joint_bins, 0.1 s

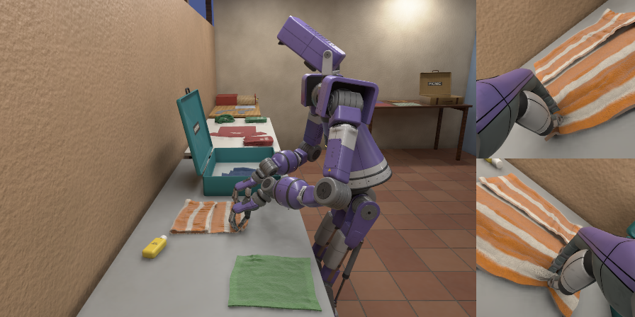R joints 15 24 -40 106 -16 -58 53, 408 -100 22, 15 0 -99, 99 -1 15, 1, tips 14 39 124, 21 55 126, 4 55 125, -13 54 122. L joints 25 33 -55 104 -16 -59 68, 414 107 16, 17 0 -99, -99 1 -17, 0, tips 16 -44 122, 17 -59 125, 4 -56 124, -13 -53 121. Torso joints 506. Base. Camera 378 1394 683, 2 -96 -28, -100 -2 -2

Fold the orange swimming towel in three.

130 129 129 130 134 125 125 33 128 127 128 128 128 128 128 129 128 128 128 128 128 128 128 128 128 128 128 0 128 128 128 128 128 128 128 128 128 128 128 128 128 128 128 128
